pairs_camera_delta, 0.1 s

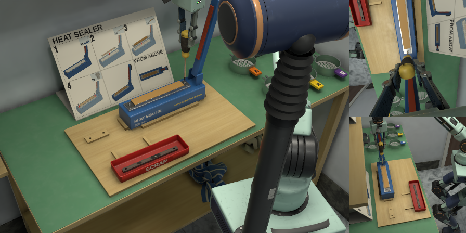R 41 -262 1466, -1 75 66, -66 -50 55, 31. Camera 1806, 2 -75 -66

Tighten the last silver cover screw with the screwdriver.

position x=+0 y=-1 z=+1 rotation rx=+0.1 ry=-21.5 rz=-19.4 grip=-31
